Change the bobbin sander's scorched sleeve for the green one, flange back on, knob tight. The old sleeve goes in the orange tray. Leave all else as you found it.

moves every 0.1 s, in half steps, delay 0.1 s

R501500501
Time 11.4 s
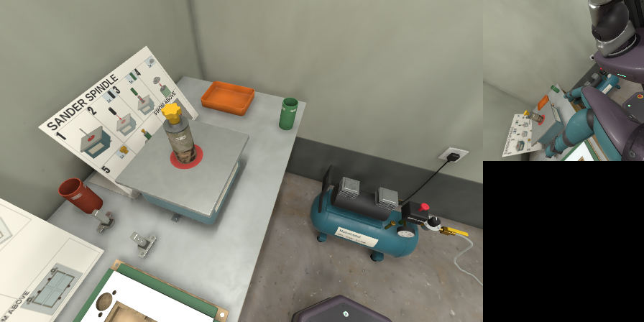C553 R507547209448524582585519549096t515488623i521606624m504606625r487607622l472604602e568473177

B502497500
B508489500
B517478500
R502498510 B526467500
B532458500
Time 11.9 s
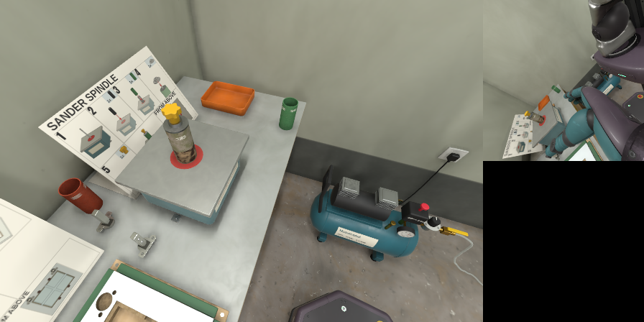C553 R506547215448523582585519549096t515488623i521606624m504606625r487607622l472604602e568473182

B536451499
B539448499
B539448500
B537451500
B533456500
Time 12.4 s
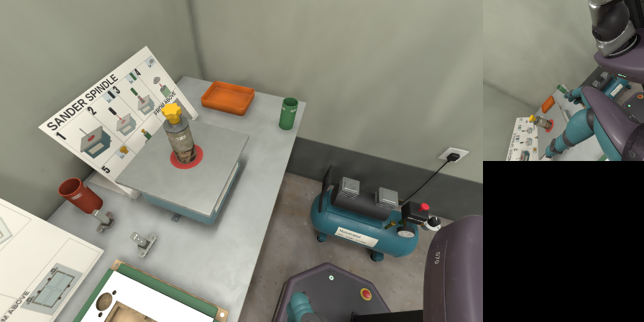C553 R499547248448524582585519549096t515488623i521606624m504606625r487607622l472604602e562473212

B528463500
B521473500
B512484500
hold
hold
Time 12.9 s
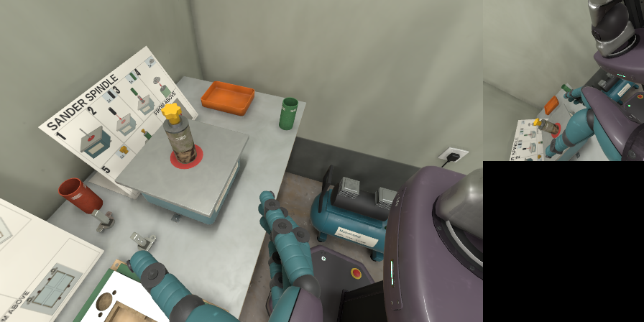C553 R496547266448524582585519549096t515488623i521606624m504606625r487607622l472604602e558473233

hold
hold
hold
hold
hold
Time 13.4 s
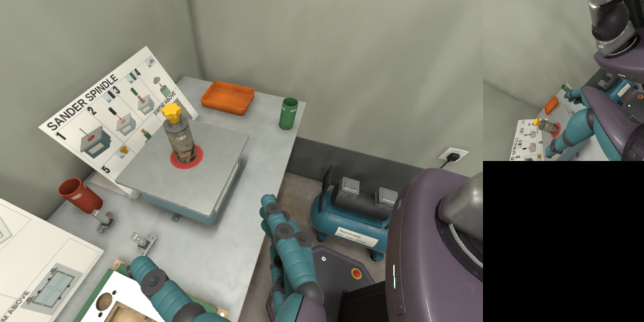C553 R496547265448524582585519549096t515488623i521606624m504606625r487607622l472604602e558473233

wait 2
Ri501500500r500495501
Rm501500500r500472499l501485506
Ri502500500m502500500r501440477l505454502
Rr502441452l507437478
Rr505465447l506452454
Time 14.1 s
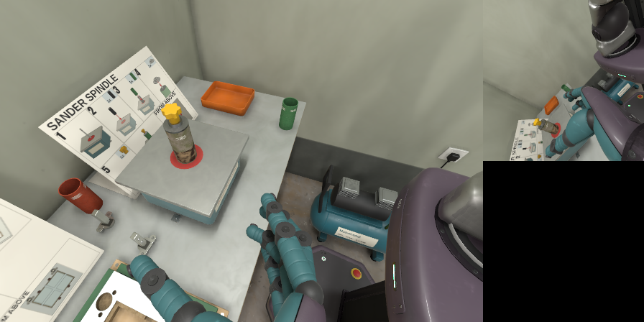C553 R496547265448524582585519549096t515488623i523605624m505606625r485560612l473573609e558473233

Rr503491467l504480458
Rr500499491l501498479
Rr500500498l500501493
R502500504500502503500r499501498l501501496
R499500510500504506500
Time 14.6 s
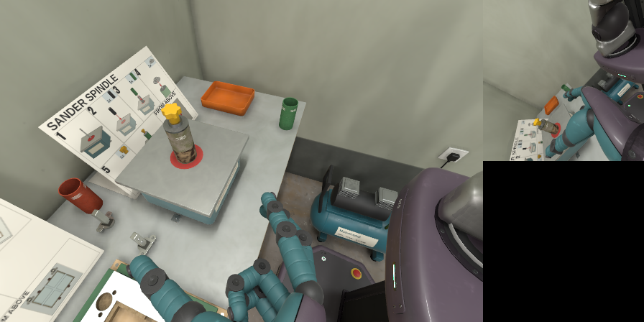C553 R496547265448524582585519549096t515488623i523606624m506606625r490540568l478538562e558473233

R492504520501508514500
R486506533501514525500
R480510549502522537500t500509501i501488501m500491500
R472514566501530550500t500512501i501485501m500488500
R465516577500536559500t500513501i500487500m500488500
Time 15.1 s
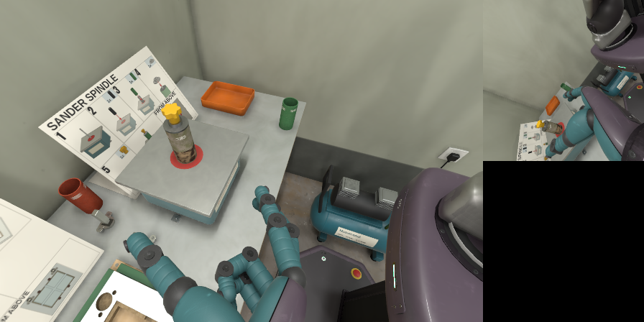C553 R494548270452517586586529543096t515489624i523603625m506605625r490540566l479539559e555475233

R461518584497542568500t500512500i500489500m500488500
R460516585495546571500t500512500i500495500m500488500
R461516587490548570500t500506500i500494500m500490500
R461514584489548568500t500505500i500496500m500495500
R464514581487548567500t500507500i500496500m500497500r500500499e456514522
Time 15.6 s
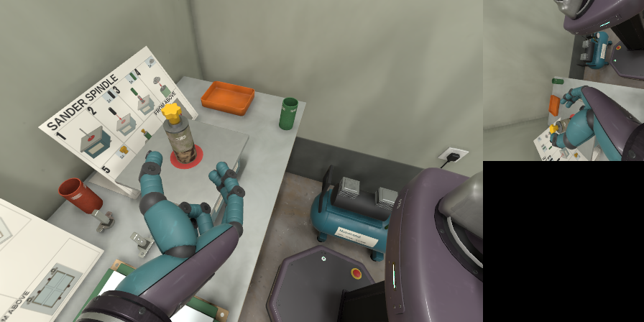C553 R486551288479502598570570514060t515509624i524585625m506584625r490540566l479539559e543480234

R464512578486550566500t500501500i500499500m501499500e459512527
R467510575483552566500t500507500i500495500m500495499e462508536
R468508574482552565500t500498500i500501500m501500500e465504544
R471506571480554563500t500499500i500501500m500501500
R472506569479554562500
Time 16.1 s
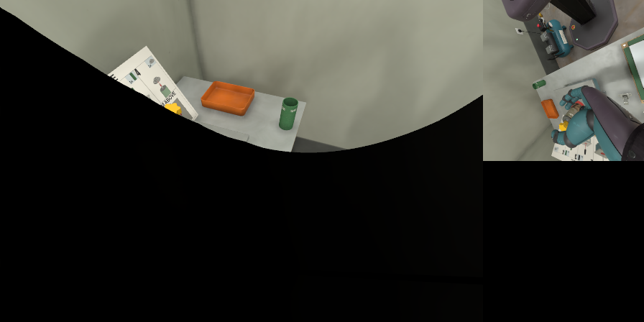C553 R479554304514511598530594485052t515514624i524581625m506581625r490540566l479539559e535482241

R473506568479554562500
R475506566480556560500
R476504565479556559500
R479504562479556559500
R482502562477558558500
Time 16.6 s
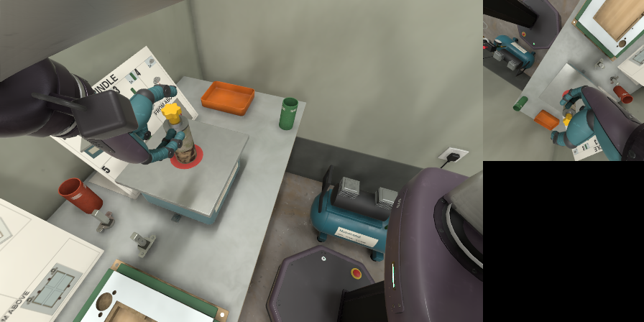C553 R474557317541537583479593469055t515512624i524582625m506582625r490540566l479539559e531480253

R483502560477558558500
R483502560477558558500
R484504559477558558500e506488546
R486504557477560558500
R490504556477560558500
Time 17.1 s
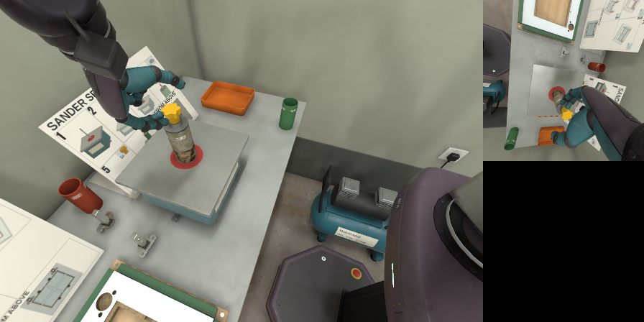C553 R470559326549565558437573473055t515512624i524582625m506582625r490540566l479539559e532478262

R491504554477560558500
R492504553477558558500
R492504553477558558500
R494506551477558558500
R496506548477558555500
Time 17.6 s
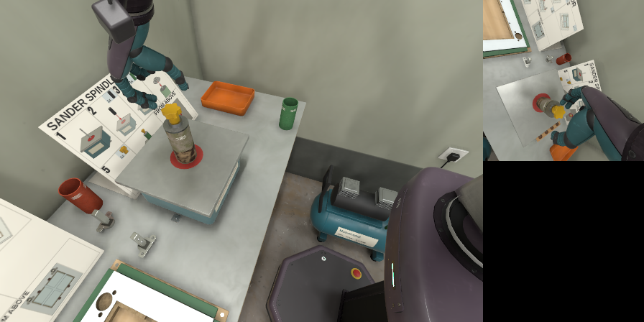C553 R467561337533592523406534501055t515512624i524582625m506582625r490540566l479539559e537474272

R498506544480554552500
R499504537481548545500
R500504530486538536500e514492518
R502504521490528526500
R503502514494518516500
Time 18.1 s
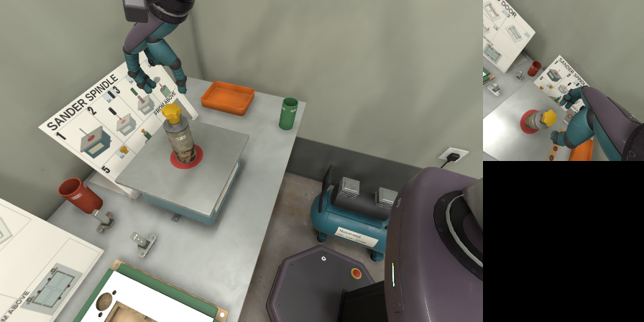C553 R464562344506600502405505532055t515512624i524582625m506582625r490540566l479539559e541471278

hold
R503500503499504504500
hold
hold
hold
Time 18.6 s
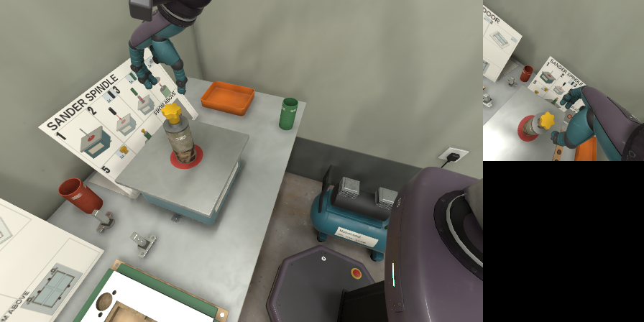C553 R464563345500600500407500538055t515512624i524582625m506582625r490540566l479539559e542471278

hold
hold
hold
R504496501
hold
hold
R503498500
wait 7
R503508497
R501518496
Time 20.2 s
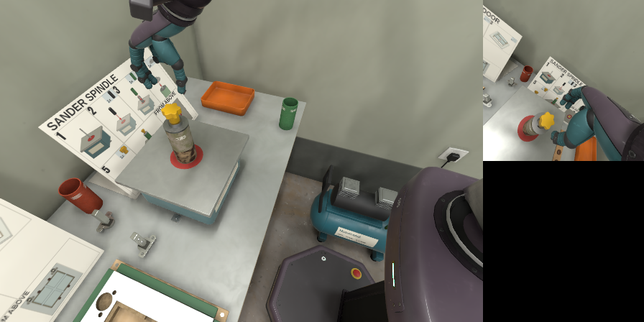C553 R464563345500600500407500538055t515512624i524582625m506582625r490540566l479539559e542471278

R501536493500498500500
R501548493t500501500
R502558491t500508500i500496500m500496500
R501556493t500505500i500495500m500495500
R501544496i500495500m500495500
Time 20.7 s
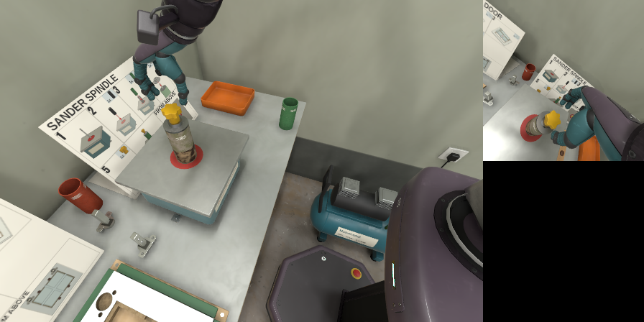C553 R464571344500600500407500537050t515515624i524581625m506581625r490540566l479539559e539473281

R503530497500498500500t501510499i499495500m500495499r500500499l500500499
R503516500t500503500i500496500m500496500r500500501l500500501
R501506499500500500500t500503500i500495500m500495500l500500501
Rt499502500i500495500r500500501
Rt500503500i500495500m500495500
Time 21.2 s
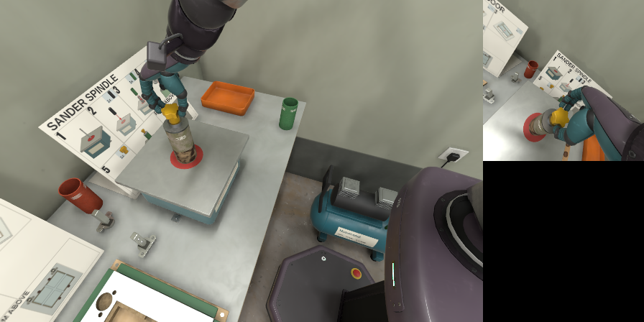C553 R464577343500600500407500536037t515521624i524573625m506573625r490540567l479539560e538474283

Rt500504500i500499500m500500501
Rt501513497i499493498m500494498r500500498l500500499
Rt503530490i498485496m499486495r500500497l500500497
Rt505544480i498476492m499478490l501500497
R503498500500490500500r500500497
R503498500499472501500t505543480i497475492m499477491r500500497l501501498
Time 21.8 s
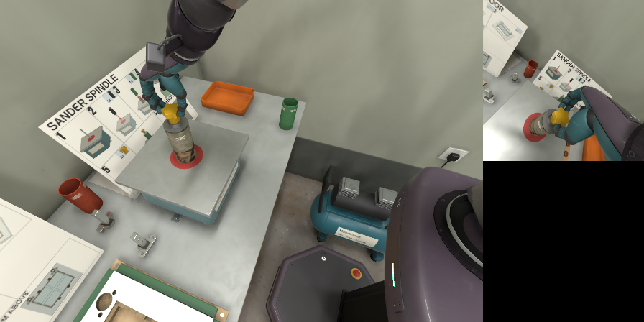C553 R464577343501600500407501537031t515525624i524571625m506571625r490540564l479539557e538474283

R503498500499444501500l501500498e507506552
R503498500499414501500r500500497l500500498
R501498501500392500500t505543479r500500497l500500498
R501498501499380501500
R503498500499378501500r500501497l500501498e470554583
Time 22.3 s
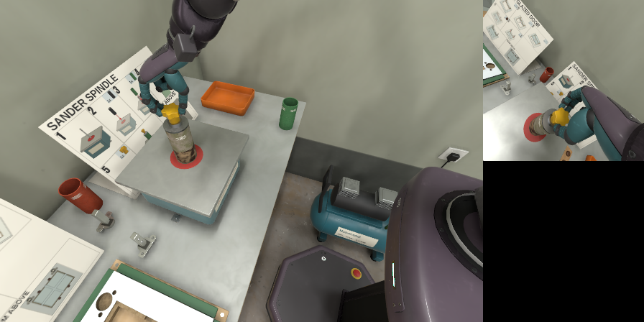C553 R464577343501600500401501488030t516525624i522571625m504570625r490540560l479540554e538477296

R503498500499378501500
R503498500499388501500
R503498500499406501500t503543479r500501499l500501498
R503498497497434500500t500524493i499487497m501489496l500500499
R498500493499462499500t499500500i500499500m500499500r500500501l500500501
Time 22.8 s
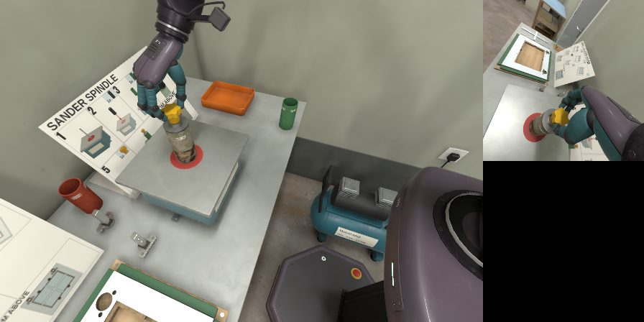C553 R464576344500600500439500421030t517525624i522571625m504570625r490541557l478541552e531488310

R495500487t500498500i500502500m500502500r500499501
R492502482t500497500i500504500m499504500l500500501
R486504479504502498500t500490499i500511500m500511500r500500502l500500501
R478506480511508494500t499490499i501509500m501509500r500500504l501498503
R471508484518514489500i501504500r500499504l500499503
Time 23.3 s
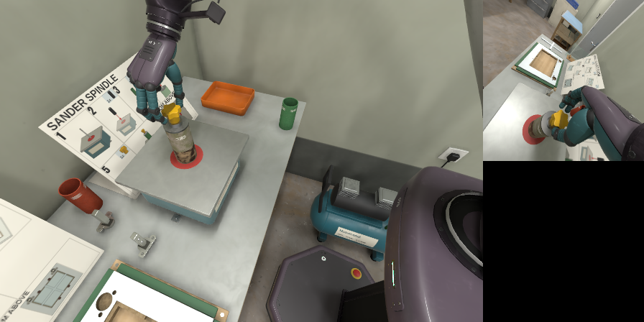C553 R462577342501600501448501415050t517513624i522578626m504577625r490541559l478541553e529489309

R467506489521520486500t498498500i501500500m502501500r500498503
R466506490521524486500t497504500r500499503l500500502
R465504487518526486500t497507500m501500500
R471504481515526489500t497511500r500501503l501499503
R479500475508526494500t499513500r500501501e484496461
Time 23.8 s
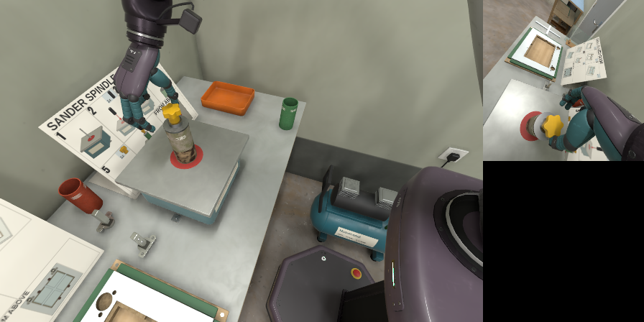C553 R457578341510599512438516423062t514503624i524580625m506580625r490539564l478540557e526489303

R489498471503528497500t503515500r500501501e494490465
R499496472501528499500t508516501l500500501
R509498473500528500500t513515501
R519500477500528500500t518511501
R528502487500530500500t519504501
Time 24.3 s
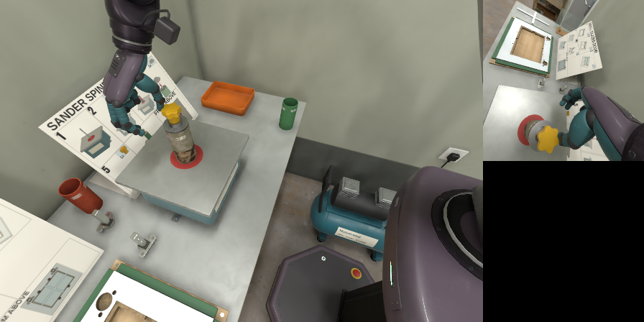C553 R453578337515598514426521436046t503519623i524580625m506580625r490540566l479539559e525487296

R531502504500530500500t516495502
R528500517500530500500t509491502
R525500526500528500500t504489501
R520500532500528500500t499488501
R514500538500528500500t497487501
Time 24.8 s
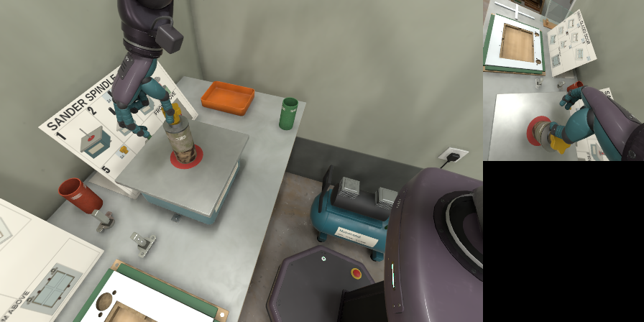C553 R458578336518598510414521453043t527522624i524580626m506580625r490540566l479539560e528483293

R509500535500524500500t492488501
Rt490490500
Rt488494500
R500498508501502501500t490498500
Rt489502500
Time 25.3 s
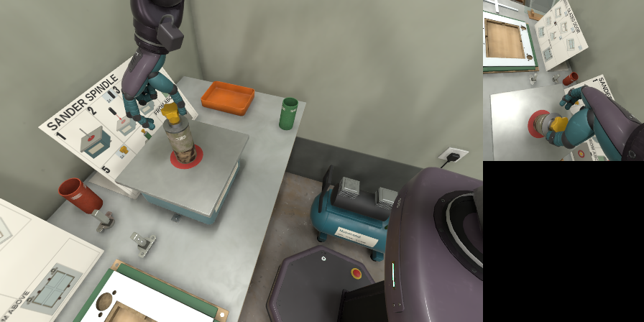C553 R460579341520598507409521463059t522507624i524580626m506580625r490540566l479539560e528484294

Rt490505499
R501496501t491507499
Rt493509499
Rt495510499
R497496503500502500500t497510500
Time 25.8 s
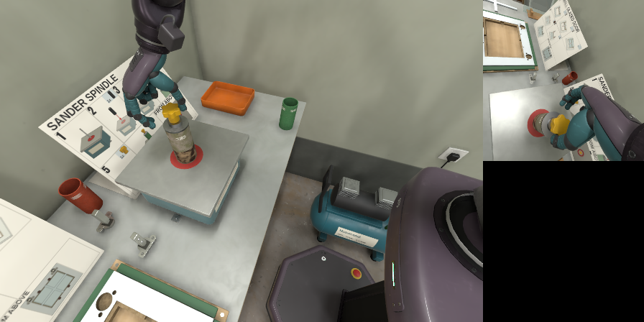C553 R460579341520598508409521464059t513506624i524580626m506580625r490540566l479539560e529483294

R492496512500508500500t498511500
R485496519500516500500t499512500
R477496522501522501500t500513499
R472496518501526501500t501514499
R469496510501526501500t502514499
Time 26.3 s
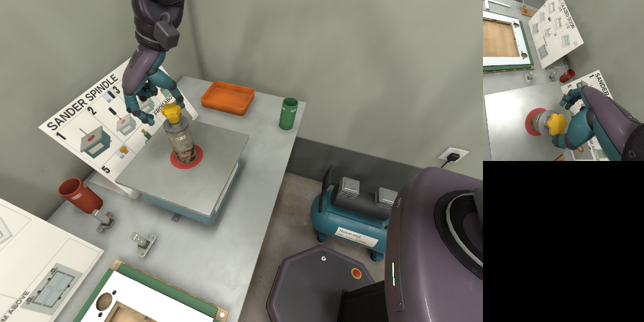C553 R459578344520598506407521470057t511508624i524580626m506580625r490540566l479539560e527485295

R470496500500526500500t505513500
R473496491500526500500t507512500
R479498484500528500500t509510500
R488500478500528500500t511506500
R496500475500528500500t511501501e493494464
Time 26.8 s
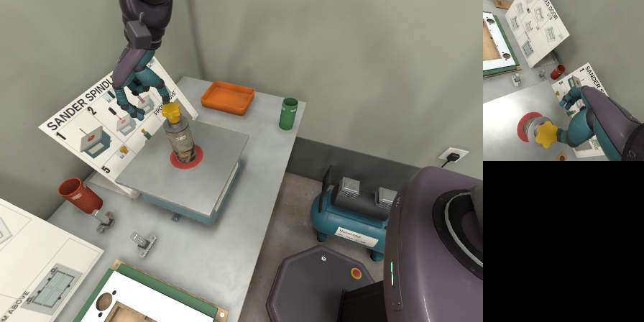C553 R453578346521598503403521487044t508521623i524580626m506580625r490540566l479539560e525486293

R509500478500528500500t512495501e497492462
R518502481500528500500t510490502
R526502489500528500500t507487502
R532500497500528500500t503485502
R534500510501528501500t499484501
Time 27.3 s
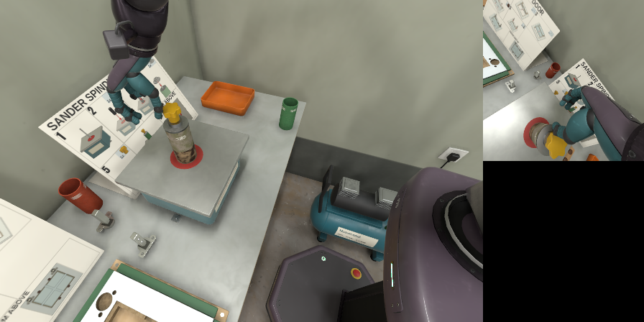C553 R453578341521598499402521505040t522525624i524580625m506580625r490540566l479539560e525485286

R535500518501528501500t496485500
R532498527501528501500t494487500
R527498533500528500500t492491500
R517496537500526500500t491495500
R510498539500526500500t490500500
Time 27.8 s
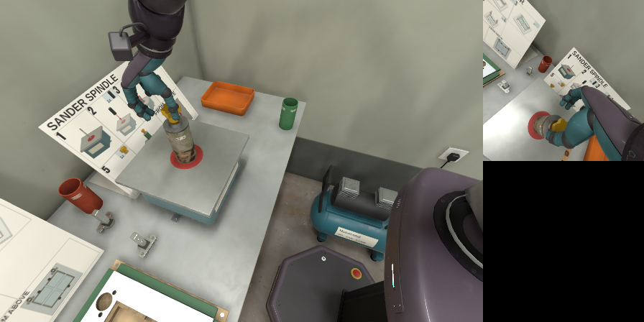C553 R459578344520598494406521526060t523506624i524580626m506580625r490540566l479539560e526483283

R500498538500526500500t489503499
R495496536500526500500t490507499
R484496529500526500500t493510500
R481496521501526501500t497512500
R478498509501528501500t501513500
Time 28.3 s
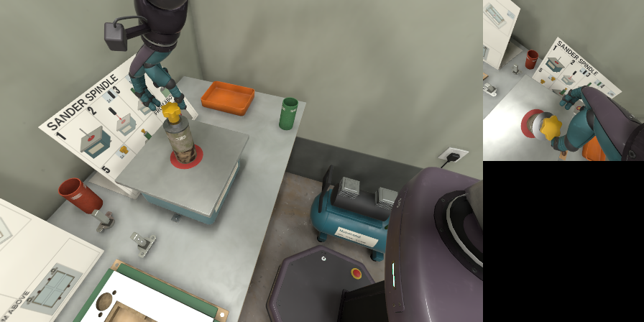C553 R458578350519598490412521542061t508504623i524580626m506580625r490540566l479539560e523486283

R479498500501528501500t505513500
R481498491500528500500t509512501
R485498484500528500500t512510501
R493500475500528500500t515506501
R503502470500528500500t516499502
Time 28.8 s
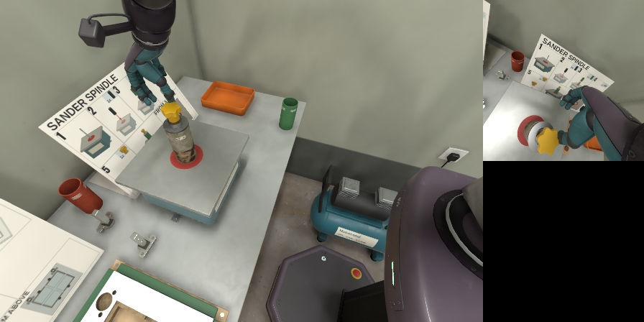C553 R455577352517598488420521556045t504520623i524580626m506580625r490540566l479539560e520488279

R516502471500528500500t516492502
R527504476500528500500t512486503e495504455
R535502486500528500500t506482502
R538502497500528500500t499482501
R539500508501528501500t497485500
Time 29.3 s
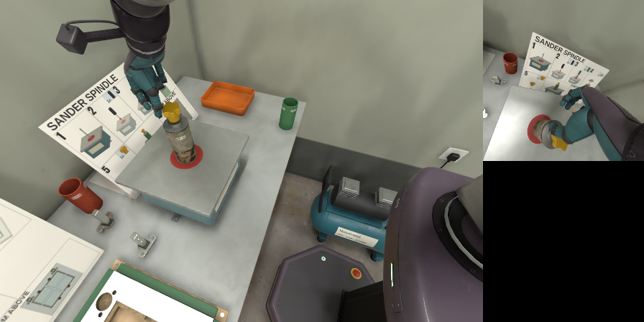C553 R456577346515598485432521570044t527522624i524580626m506580625r490540566l479539560e519489271

R538498518501526501500t495488500
R535498524500526500500t494493500
R528496528500526500500t492497500
R521498533500526500500t491502500
R511496535500526500500t489506500
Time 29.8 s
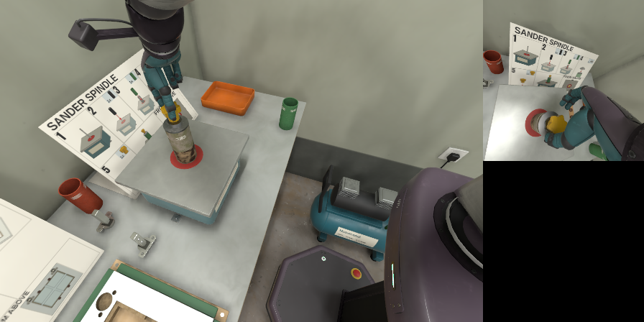C553 R462578348512598482446521582062t525503624i524580625m506580625r490540566l479539560e519490268

R503496535500526500500t488510500
R493496534500528500500t491514500
R484496526501528501500t497516500
R481498515501528501500t503516501
R480498501501528501500t509514501
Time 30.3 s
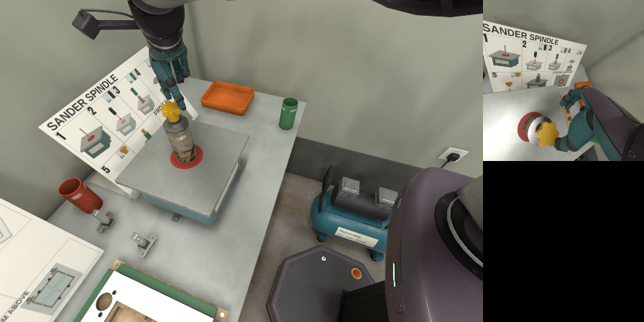C553 R463578355508598480462521590059t504506623i524580625m506580625r490540566l479539560e515494268

R481498491500528500500t512510501
R485500481500528500500t514504501
R492500473500528500500t514498501
R500502467500526500500t513491502
R510502466500526500500t510485502
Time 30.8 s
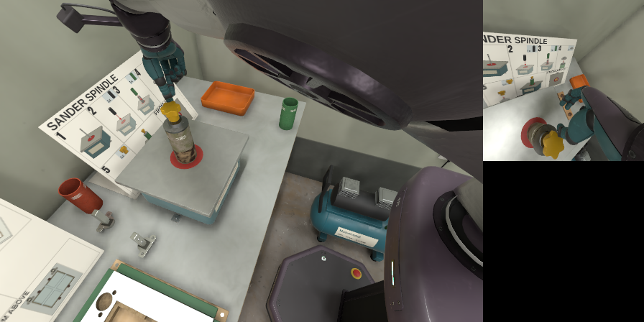C553 R459577354505598479480521596035t512530622i524580626m506580625r490540566l479539560e511499266

R520504467500526500500t505480502e495516461
R533502473503528500500t499478502
R540498483507528501500t495480501
R542494492514526499500t491485500
R540492504520526499500t489492500
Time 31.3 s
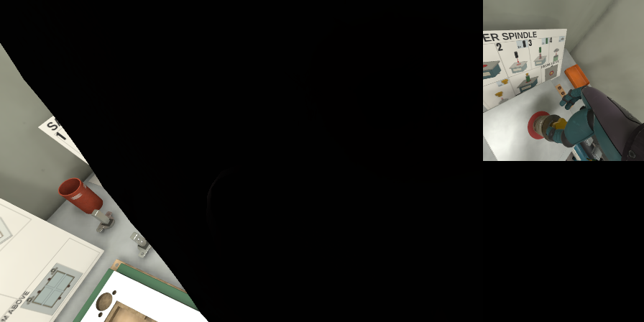C553 R462577348501598480498520598055t527511624i524580626m506580625r490540566l479539560e511502258

R536492508524526498500t491498500
R529490516527526497500t490505500
R528490517525524496500t491509500
R534494510518516498500t493511500
R538496497t497513500
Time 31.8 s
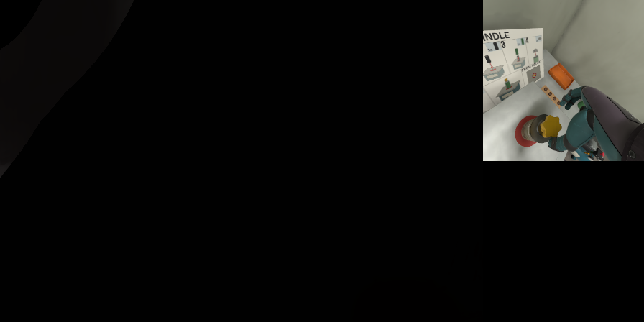C553 R468576350499600496516504599064t513501624i524580626m506580625r490540566l479539560e510508248

R519498474t501513500
R491498457t503507500
R458498457t504502501
R446496470t504499501e488528492
R457496488e487524502
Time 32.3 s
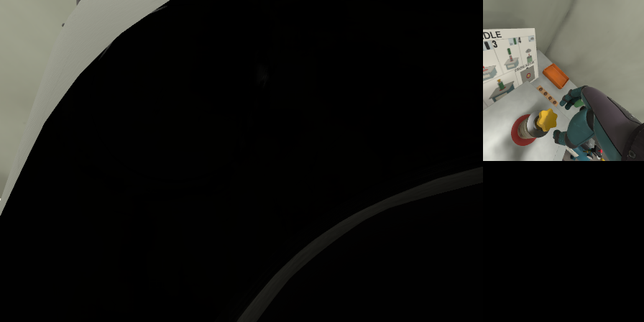C553 R470575345500600500520500598050t513515624i524580626m506580625r490540566l479539560e511510242

R476498497t501499500
R493498499
hold
hold
hold
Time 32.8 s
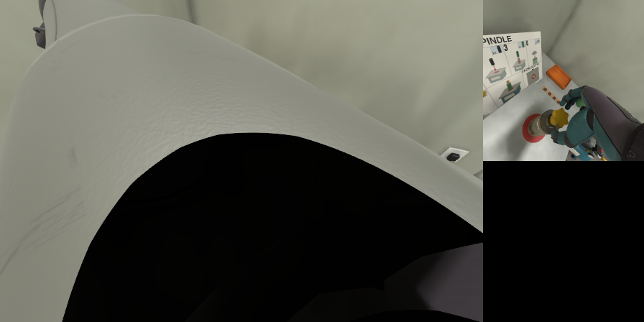C553 R464575343500600500520500598052t515513625i524580626m506580625r490540566l479539560e510513242

R504498501500502500500t500501500i500499500m500499500
R504498501500514500500t500505500i500495500m500495500
R504498501500526500500
R501500501500536500500t500505500i500495500m500495500
R501500501500538500500t500504500i500495500m500495500
R503500503500528500500t500504500i500495500m500495500
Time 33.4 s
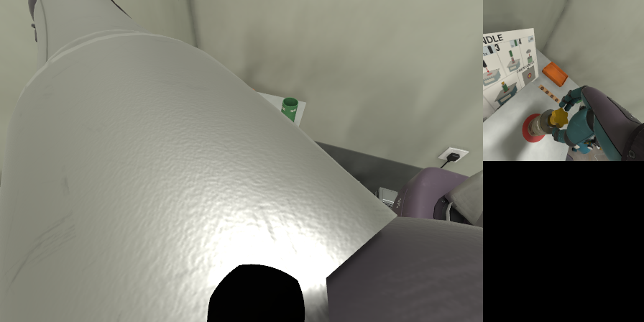C553 R464575343500600500531500595042t515518625i524576626m506575625r490540566l479539560e508516243

Rt500504500i500495500m500495500
R504498501500504500500t500505500i500497500m500495500
Rt500501500i500499500m500499500
Rt501518496i499491498m500492497r500500499l500500499
R503498500500496500500t503534488i498482495m499484493r500500497l501500497
R503498500500482500500t505546479i497476492m499477490
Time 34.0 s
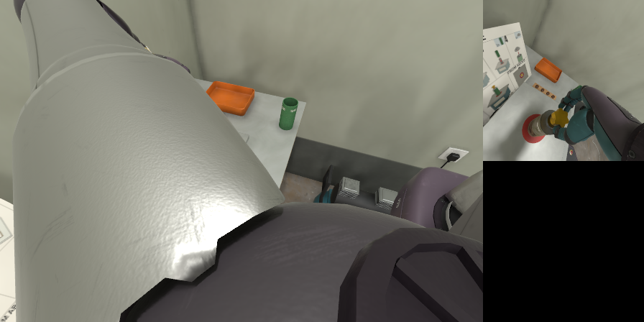C553 R464575344500600500542500591034t515522625i524571626m506571626r490540565l479539559e506518245

R503498500500460500500t505544479r500500497l501501497
R504498501499430501500t505545479i497474491m499476490r500500497l501501497
R504498501499404501500t505544479e552404491
R504498501499390501500r500500497l500500498
R504500501500382500500r499500497l500500498
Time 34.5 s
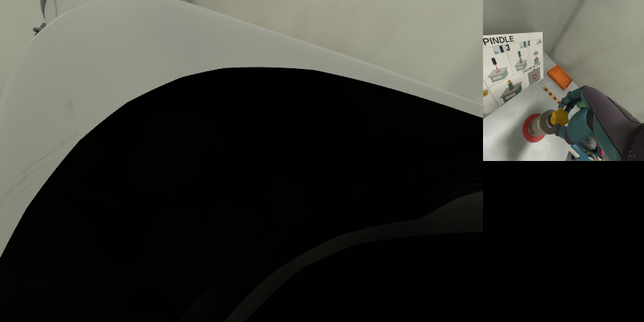C553 R464575344500600499502501600030t516524624i524570625m505569625r491540561l480540554e514504243

R504500501500382500500
R506502500500384500500
R504502498501392501500r500501498l500501499
R504500498500398503500
R504500498500402503500e591444662
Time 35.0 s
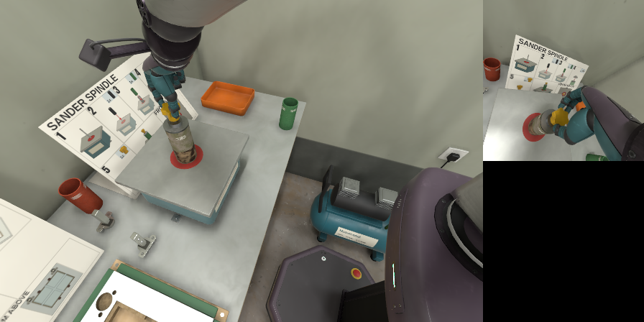C553 R464575344501600500430501571030t517524624i524570625m505569625r490540557l479540552e534475272

R504498498499398501500t503545478m501478490r500502499l500501499
R503498500499398501500
R503498500499408501500
R503498500497426503500
R504496498499454501500
